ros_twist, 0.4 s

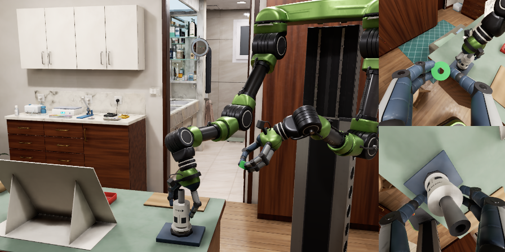R 667 -247 907, -2 -22 -97, -12 -97 22, 67, tips 0 -42 145, 12 42 146, -12 41 147. L 594 -50 1081, 70 -35 -62, -45 -89 0, 24, tips 0 20 144, 12 -20 146, -12 -21 146. Base. Camera 1543 442 1399, -78 -59 -18, -60 80 1

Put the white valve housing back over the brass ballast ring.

right_twist: {linear: {x: -0.006, y: -0.008, z: -0.002}, angular: {x: 0.02, y: 0.00, z: 2.04}}
right_gripper: {position: 0.067}
right_thumb: {thumb_x: 0.000, thumb_y: 0.000, thumb_z: 0.000}
right_index: {index_x: 0.000, index_y: 0.000, index_z: 0.000}
right_middle: {middle_x: 0.000, middle_y: 0.000, middle_z: 0.000}
left_twist: {linear: {x: 0.000, y: 0.000, z: 0.000}, angular: {x: 0.00, y: 0.00, z: 0.00}}
left_gripper: {position: 0.009}
left_thumb: {thumb_x: 0.000, thumb_y: 0.000, thumb_z: 0.000}
left_index: {index_x: 0.000, index_y: 0.000, index_z: 0.000}
left_middle: {middle_x: 0.000, middle_y: 0.000, middle_z: 0.000}
cmd_vel: {linear: {x: 0.000, y: 0.000}, angular: {z: 0.000}}
